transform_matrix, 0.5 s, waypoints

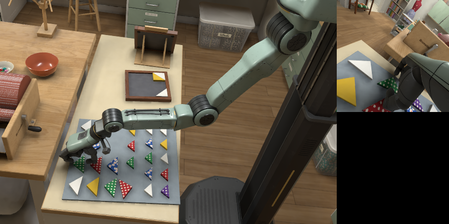R 754 187 30, 0 0 -100, 100 5 0, 28, tips 22 23 129, 22 89 131, 8 53 90, -13 49 80. Base. Camera 514 1056 1169, -6 -73 -68, -99 -4 13
matrix: -0.055 0.999 -0.003 0.754 0.999 0.055 -0.003 0.187 -0.003 -0.003 -1.000 0.030; gripper: 0.028; thumb: 0.022 0.023 0.129; index: 0.022 0.089 0.131; middle: 0.008 0.053 0.090; ring: -0.013 0.049 0.080
base: 0.000 0.000 0.000

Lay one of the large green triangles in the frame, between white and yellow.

matrix: -0.055 0.998 -0.003 0.760 0.998 0.055 -0.003 0.186 -0.002 -0.003 -1.000 0.013
